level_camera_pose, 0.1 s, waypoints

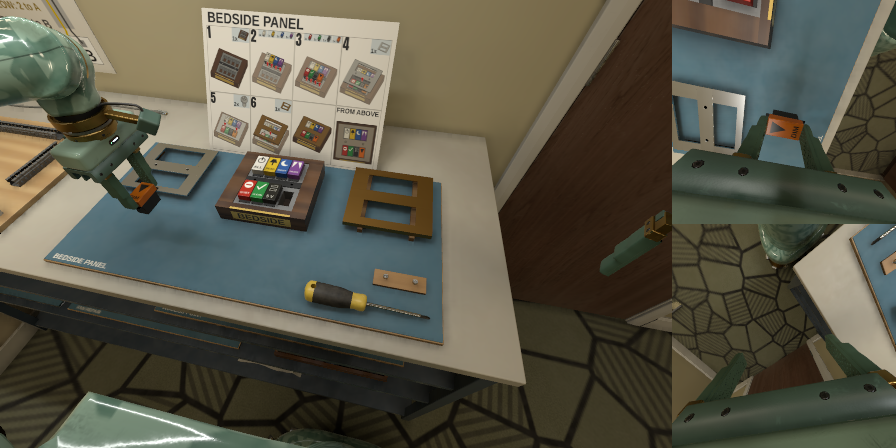R 383 309 145, -1 100 0, -82 -1 58, 110. L -338 360 353, 0 100 -1, -22 -1 -97, 44. Base. Head 12 52. Camera 473, 0 79 62, 100 0 0
R596577286499600500418499558110 L416590338500600499478499403044 B500500500 E500500

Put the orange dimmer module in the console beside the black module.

L440590343500600500476500403036 E498500
